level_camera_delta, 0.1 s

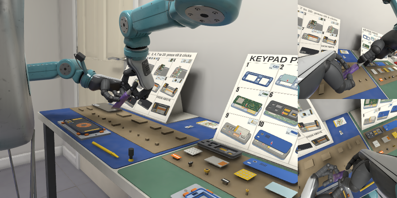R -56 123 714, -53 67 52, 72 68 -13, 1, tips 18 33 107, 19 55 108, 6 44 66. L -74 152 731, 53 54 -65, -78 0 -63, 8, tips 17 -30 108, 19 -61 108, 6 -45 63. Base. Camera 252, 1 19 98, 100 -4 0

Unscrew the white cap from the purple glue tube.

R500501501511487490499t500503497i501494497m500500498 L500500500500500500492t500486494i503517487m500500501
